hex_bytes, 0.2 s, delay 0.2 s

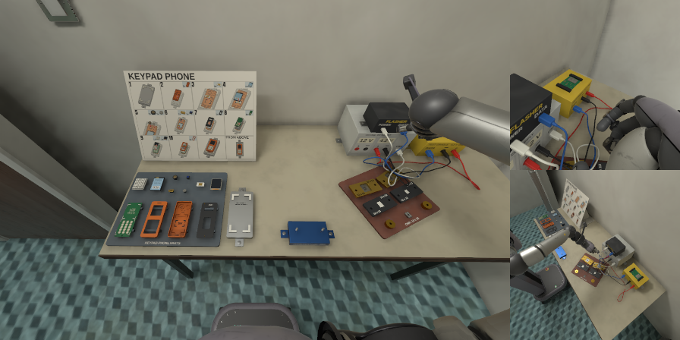R 418 370 415, 0 85 53, 100 0 -1, 26, tips 14 13 90, 13 66 91, 5 37 62, -8 34 55. Base. Camera 586, 0 79 61, 100 0 0

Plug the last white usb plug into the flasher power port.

done
